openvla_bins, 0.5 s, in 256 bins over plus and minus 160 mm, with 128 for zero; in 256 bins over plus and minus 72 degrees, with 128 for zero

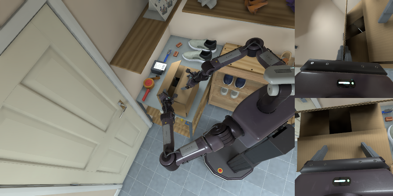R 299 -123 1411, -36 13 92, 43 -85 29, 110. L 137 -55 1379, -2 -63 77, 74 52 44, 3. Base. Camera 2394, -23 -41 -88

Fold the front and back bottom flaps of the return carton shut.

129 128 129 128 128 128 255 128 128 128 128 128 128 100 128 128 128
